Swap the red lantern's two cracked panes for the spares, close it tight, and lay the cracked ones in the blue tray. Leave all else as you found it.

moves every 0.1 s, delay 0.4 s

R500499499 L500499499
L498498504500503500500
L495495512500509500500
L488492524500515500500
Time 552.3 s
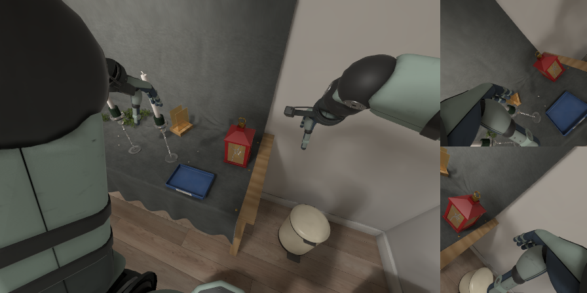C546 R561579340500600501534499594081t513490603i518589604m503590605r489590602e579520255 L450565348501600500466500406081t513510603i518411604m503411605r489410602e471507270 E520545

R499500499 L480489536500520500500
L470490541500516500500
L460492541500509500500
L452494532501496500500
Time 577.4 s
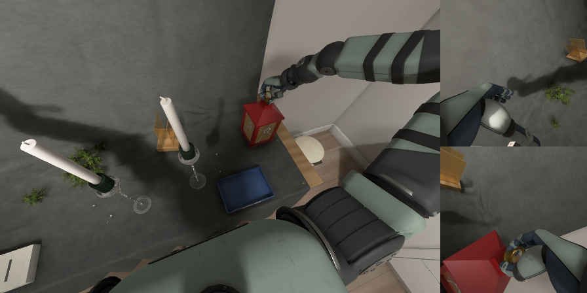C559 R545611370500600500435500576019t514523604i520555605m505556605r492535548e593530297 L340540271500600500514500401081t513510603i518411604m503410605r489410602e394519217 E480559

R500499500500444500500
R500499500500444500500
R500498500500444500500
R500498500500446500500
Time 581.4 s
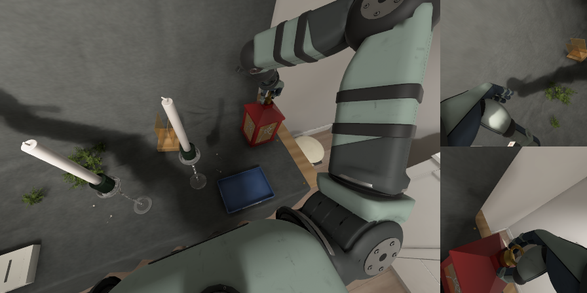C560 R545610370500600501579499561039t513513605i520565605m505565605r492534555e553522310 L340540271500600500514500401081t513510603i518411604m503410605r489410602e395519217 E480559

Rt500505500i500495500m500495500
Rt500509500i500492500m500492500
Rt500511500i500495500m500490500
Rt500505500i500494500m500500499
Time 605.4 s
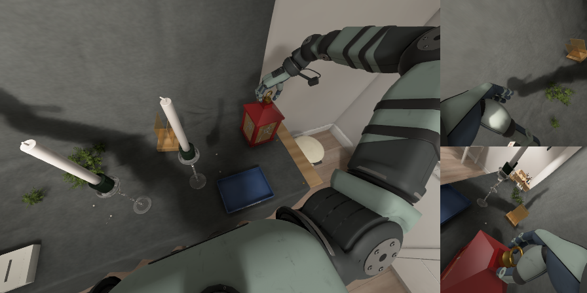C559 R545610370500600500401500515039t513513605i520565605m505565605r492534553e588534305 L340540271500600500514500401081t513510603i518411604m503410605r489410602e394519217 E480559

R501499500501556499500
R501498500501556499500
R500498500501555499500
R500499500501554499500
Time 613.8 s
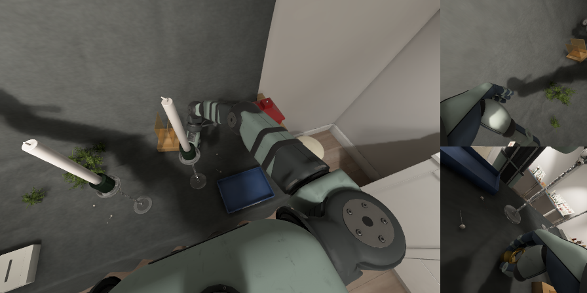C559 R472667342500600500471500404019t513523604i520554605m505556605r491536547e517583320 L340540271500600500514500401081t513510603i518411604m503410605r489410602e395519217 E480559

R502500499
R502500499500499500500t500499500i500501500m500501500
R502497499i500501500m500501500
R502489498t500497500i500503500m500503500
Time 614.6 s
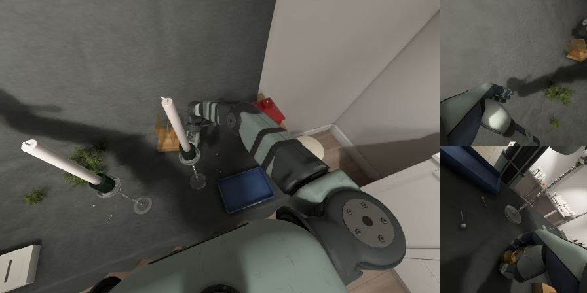C560 R472665342500600500473500404025t513520604i520557605m505558605r491536547e517581319 L340540271500600500514500401081t513510603i518411604m503410605r489410602e395519217 E480559

R511447522500507500500i500509500r501499504
R514446527500508500500r500499504
R516446529500508500500r500500502e514484503
R519448530500509500500e513487502
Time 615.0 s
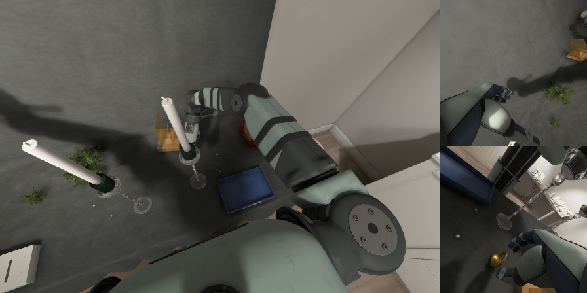C559 R473648345500600501471501404048t513509604i520569605m505570605r491534552e521567322 L340540271500600500514500401081t513510603i518411604m503410605r489410602e396519217 E480559

R522451530500511501500
R530457530500513500500
R539464530500516500500
R549476528500518500500
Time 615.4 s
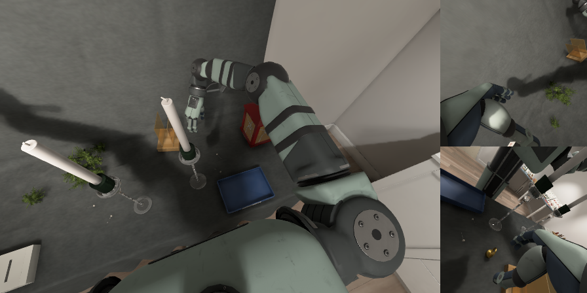C560 R480625358500600501459501409058t513504604i520574605m505575605r492534555e528557323 L340540271500600500514500401081t513510603i518411604m503410605r489410602e395519217 E480559

R556486525500520500500
R560494517500521500500
R562497509500521500500
R563499500500520500500
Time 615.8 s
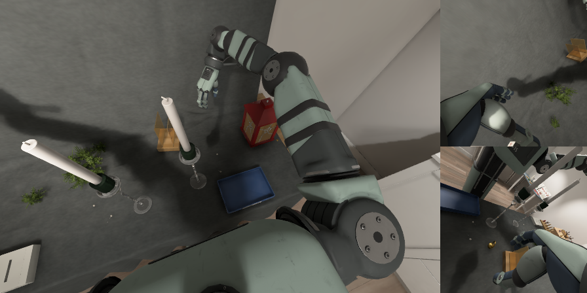C560 R495610371500600501439501421058t513504604i520574605m505575605r492534555e539554325 L340540271500600500514500401081t513510603i518411604m503410605r489410602e395519217 E480559

R562499492500519500500
R557499486500516500500
R550500483500514500500
R537500485500510500500
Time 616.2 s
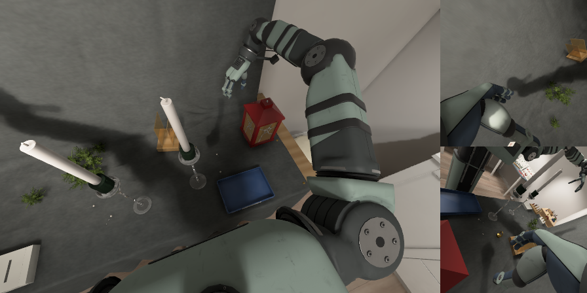C560 R521608376500600500418500443058t513504604i520574605m505575605r492534555e559546323 L340540270500600500514500401081t513510603i518411604m503410605r489410602e395519216 E480559

R525500489500506500500
R512500494500503499500
hold
R500499499
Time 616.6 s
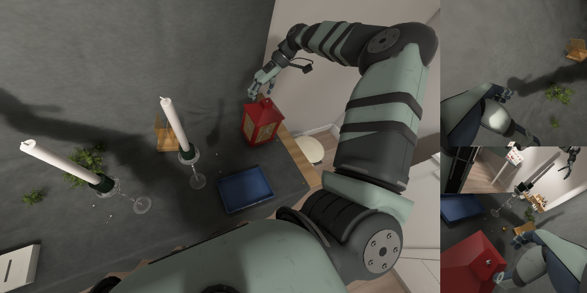C559 R542608371500600500407500462058t513504604i520574605m505575605r492534555e576538314 L340540271500600500514500401081t513510603i518411604m503410605r489410602e394519217 E480559

hold
R501499499
hold
R501504499t500504500i500496500m500496500
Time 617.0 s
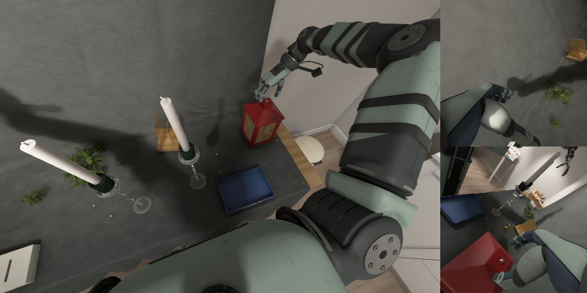C560 R545608370501600500406501465058t513504604i520574605m505575605r492534555e578536313 L340540271500600500514500401081t513510603i518411604m503410605r489410602e395519217 E480559

R501513499t500508500i500492500m500493500
R501519500t500511500i500489500m500490500
R501520500t500512500i500489500m500489500
R501515499t500511500i500490500m500489500
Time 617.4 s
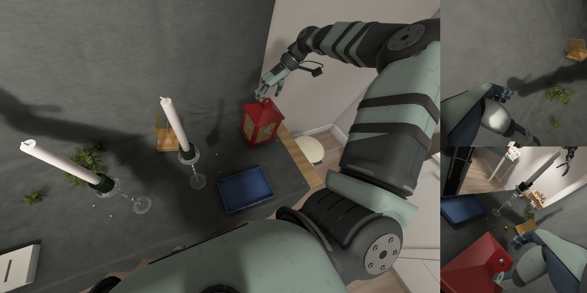C559 R545609370501600500407501465057t513505604i520574605m505574605r492534555e578536313 L340540271500600500514500401081t513510603i518411604m503410605r489410602e395519217 E480559

Rt500502500i500499500m500499500
Rt500506499i499498500m500499500r500500499
Rt501513497i499495499m500497498r500500497
Rt501515497i499493499m500494498
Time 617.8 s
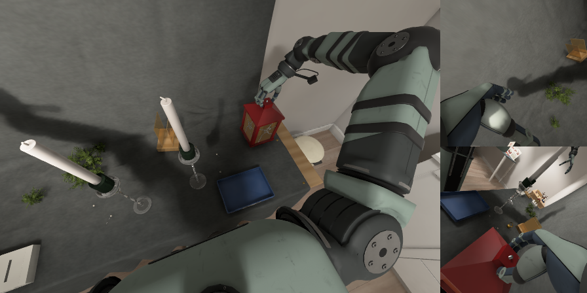C560 R545617370501600500407501464033t513516605i520562605m505562605r492534555e577540315 L340540271500600500514500401081t513510603i518411604m503410605r489410602e395519217 E480559

Rt502516496i499490498m500491497
Ri499489498r500500498
Rm499491498r500500498
Rm499492498r500500498
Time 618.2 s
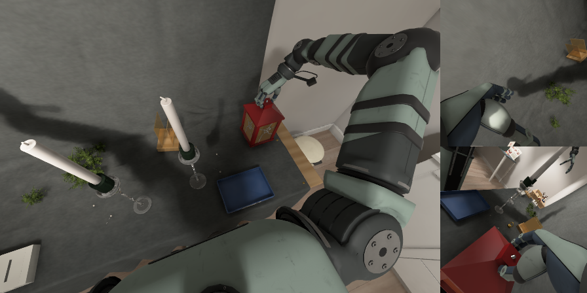C560 R545617370501600500407501465032t513518604i520562605m505562605r492534553e577540315 L340540271500600500514500401081t513510603i518411604m503410605r489410602e395519217 E480559

Rt501516496r500500498
hold
Ri500491498r500501498
hold
hold
R501499500i499491498r500501499
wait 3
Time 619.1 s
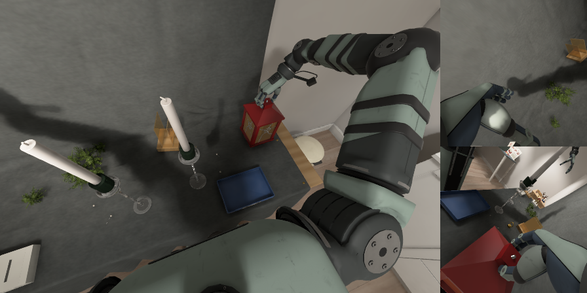C560 R545617370501600500407501465031t513517604i520561605m505561605r492535548e577540315 L340540271500600500514500401081t513510603i518411604m503410605r489410602e395519217 E480559

R500489499
R500478499
R500467498
R500461498
R500462498
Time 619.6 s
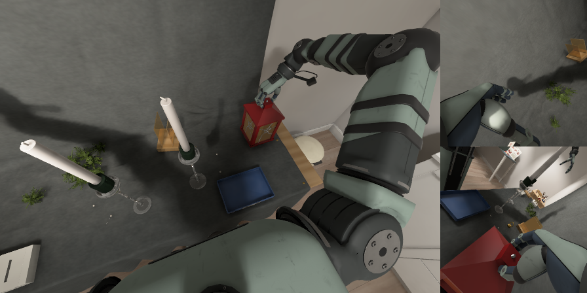C560 R545616370501600500407501465031t513517604i520561605m505561605r492536548e577540315 L340540271500600500514500401081t513510603i518411604m503410605r489410602e395519217 E480559

R500468499
R495473500
R487477501
R471485502500501500500
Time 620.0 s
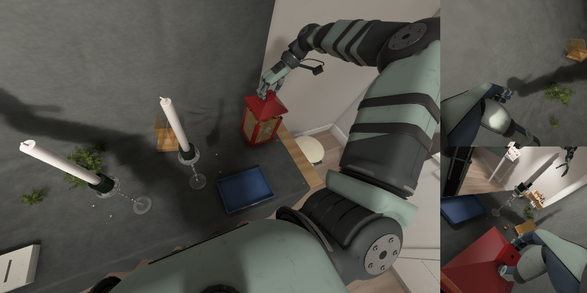C560 R545602370501600501407501465031t513517604i520561605m505561605r492536548e578533311 L340540271500600500514500401081t513510603i518411604m503410605r489410602e395519217 E480559

R455493503
R444498505
R440502506
R442514505
